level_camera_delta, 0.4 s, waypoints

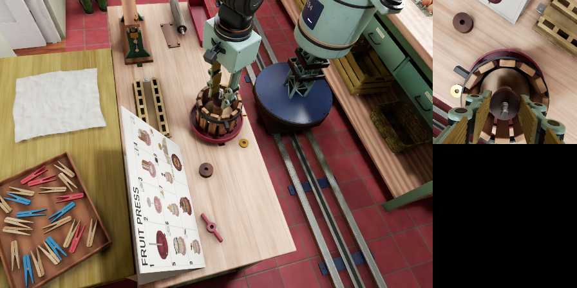R 83 656 543, 0 100 0, -64 0 77, 44. Camera 816, 9 87 49, 99 -11 0

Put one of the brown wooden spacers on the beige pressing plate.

R500500500500500500515
